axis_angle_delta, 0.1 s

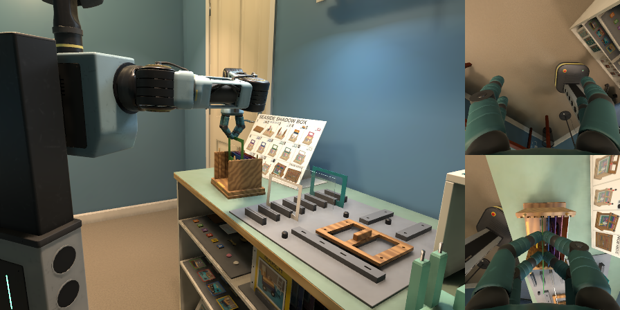R 556 -245 1029, 0 0 -100, 66 -75 0, 0, tips 19 -6 130, 19 7 131, -19 7 130, -19 -6 131. L 385 422 1132, 0 0 -100, 0 -100 0, 112, tips 19 66 131, 19 -66 131, -19 -66 131, -19 66 131. Base. Camera -534 -638 1203, 92 33 -21, 34 -94 2

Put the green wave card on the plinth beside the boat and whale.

right position: -0.1 0.0 -3.9; rotation: 0.98 -0.11 0.14 0.3; thumb: 0.0 0.8 -0.4; index: 0.0 -1.3 -0.6; middle: 0.0 -1.1 -0.6; ring: 0.0 1.2 -0.6
left position: 0.0 0.0 0.0
base: 0.0 0.0 0.0
